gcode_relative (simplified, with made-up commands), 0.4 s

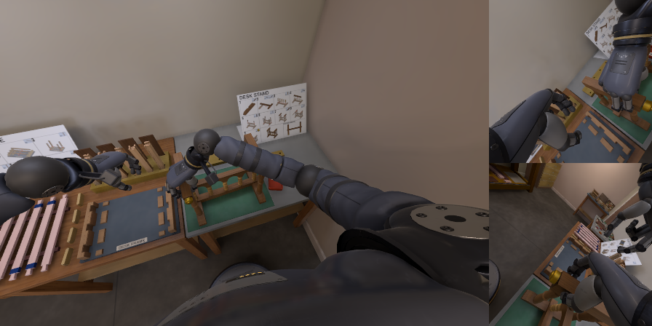R 436 87 255, 0 4 -100, -8 100 4, 25, tips 15 24 124, 23 65 125, 6 65 125, -10 43 56, -22 42 51. L 474 218 349, 2 -1 -100, -94 35 -2, 38, tips 15 -20 124, 24 -73 125, 7 -73 125, -10 -40 66, -21 -39 59. Base. Head -18 55. Camera 119 -22 809, 55 -17 -82, -30 -95 0

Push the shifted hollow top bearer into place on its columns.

T1 G91 G1 X-0.6 Y0.3 Z0.0 A0.0 B0.0 C0.0 S24.1
T1 M100 (thumb) -2.8 -23.5 6.9
T1 M100 (index) 1.6 13.1 3.8
T1 M100 (middle) 0.7 11.9 4.9
T2 G91 G1 X0.0 Y0.0 Z0.0 A0.0 B0.0 C0.0 S37.7
